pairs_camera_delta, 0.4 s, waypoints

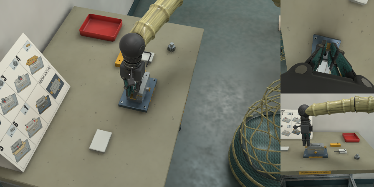R -28 -12 1372, 0 65 76, -94 -26 22, 14. Camera 1132, 0 -65 -76

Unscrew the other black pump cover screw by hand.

position x=-10 y=-6 z=+6 rotation rx=-0.1 ry=+24.8 rz=+29.7 grip=-14
